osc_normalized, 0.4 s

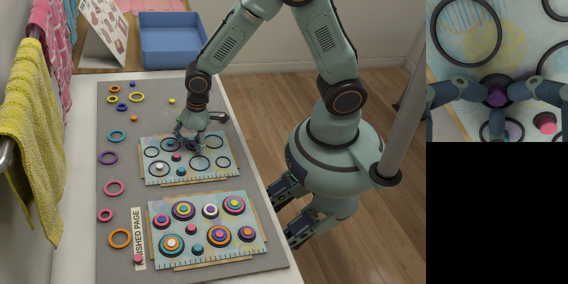R 372 -95 30, 0 0 -100, 78 63 0, 25, tips 0 -21 132, 19 10 133, -18 10 133. Base. Camera 638 716 839, -28 -68 -68, -95 30 9

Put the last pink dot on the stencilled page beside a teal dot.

[0.176, 0.270, 0.140, 0.000, 0.000, 0.050, 0.64, 0.000, 0.000, 0.000, 0.000, 0.000, 0.000, 0.000, 0.000, 0.000, 0.000, 0.000, 0.000]
